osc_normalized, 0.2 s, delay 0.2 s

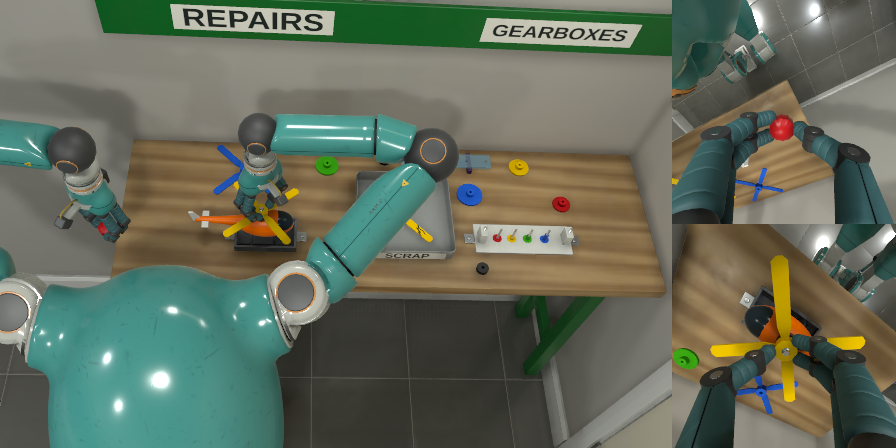R 350 -176 113, 0 -1 -100, -54 84 -1, 17, tips 0 -17 145, 12 16 146, -12 17 147. L 280 116 176, 1 -1 -100, 57 82 0, 17, tips 0 17 144, 12 -16 145, -12 -17 146. Base. Camera -440 -170 1342, 51 -10 -85, -9 -99 7

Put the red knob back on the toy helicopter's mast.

[-0.001, 0.000, 0.004, 0.000, 0.000, 0.000, 0.96, 0.000, -0.036, 0.011, 0.000, 0.024, 0.011, 0.000, 0.024, 0.012, 0.000, 0.000, 0.000, 0.000, 0.000, 0.000, 0.96, 0.000, 0.000, 0.000, 0.000, 0.000, 0.000, 0.000, 0.000, 0.000, 0.000, 0.000, 0.000]
